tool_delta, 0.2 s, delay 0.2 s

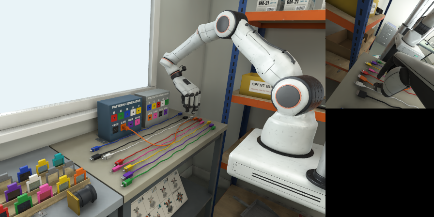R 175 356 1137, 9 99 10, 72 0 -69, 6, tips 21 46 177, 22 86 178, 9 62 105, -14 57 94, -30 56 84. Base. Camera 427, 2 30 95, 100 -6 0

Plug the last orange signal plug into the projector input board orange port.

R516500507500501504501t500499500i500501500m500500499r500500499l501500500 B500500500
